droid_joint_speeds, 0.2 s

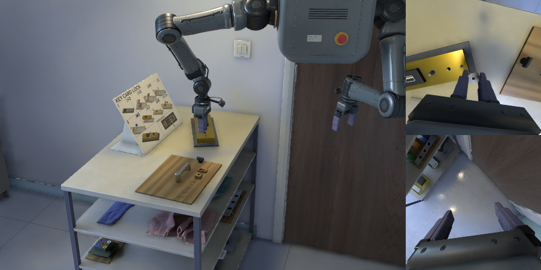R joints -34 6 -20 123 34 -82 127, 235 -175 107, 9 7 -99, 63 -78 1, 94. L joints -46 81 -10 113 -38 -24 172, 182 462 93, 0 0 -100, -96 27 0, 25. Torso joints 607. Base. Camera -1853 307 1040, 90 7 -43, 7 -100 -1

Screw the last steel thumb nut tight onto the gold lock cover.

[0.00, -0.01, 0.02, -0.01, -0.01, 0.01, -0.01, 0.00, 0.65, -0.69, 0.02, -0.24, -0.72, -0.26, 0.00, 0.75, 0.003, 0.000, 0.000, 0.00]
